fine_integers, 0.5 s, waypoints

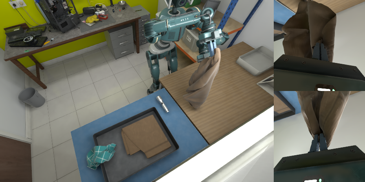R 584 -135 518, 74 -7 -67, 8 100 -2, 6. L 556 -25 302, 85 -22 -48, 43 82 39, 2. Base. Camera 910 -745 1021, -50 21 -84, 44 90 -4
58447,-13506,51758,851,23023,-618,555,55622,-2541,30248,7160,19429,1272,241,0,0,0

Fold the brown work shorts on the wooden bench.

57512,-13080,50506,-2600,23743,-105,451,55461,2575,32956,10714,19674,2609,9,-28,-9,0
